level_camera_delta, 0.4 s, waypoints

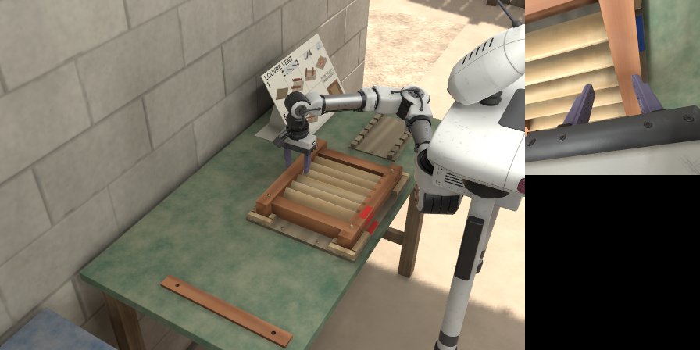R 73 1062 1443, 0 100 0, -84 0 54, 56. Base. Camera 1171, -2 60 80, 100 4 0

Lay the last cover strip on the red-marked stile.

R500500500500500500500 B459560499
